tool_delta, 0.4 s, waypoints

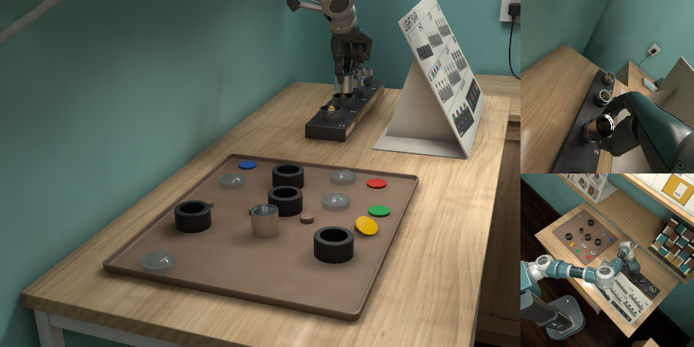R 182 383 1465, 0 100 0, 49 0 87, 35, tips 14 21 124, 23 72 125, 6 71 125, -10 43 56, -22 42 51. Base. Camera 494, -1 39 92, 100 3 0

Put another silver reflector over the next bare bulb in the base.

R501498500500500500485t502516496i499492498m500492497r500499500l501499501 B500500500
